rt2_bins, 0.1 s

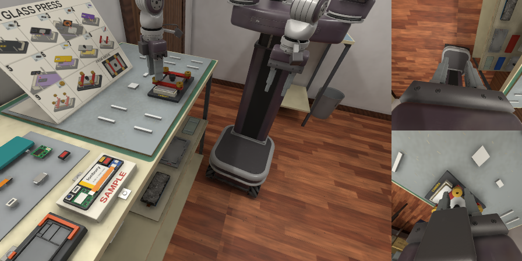R 484 -354 920, 1 0 -100, -45 -89 -1, 36. L 411 53 947, -1 -1 -100, 0 -100 1, 40. Base. Camera 1017 42 1253, -68 -28 -68, -43 90 6

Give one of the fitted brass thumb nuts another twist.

0 128 128 125 128 128 129 156 128 128 128 128 128 128 147 128 128 128
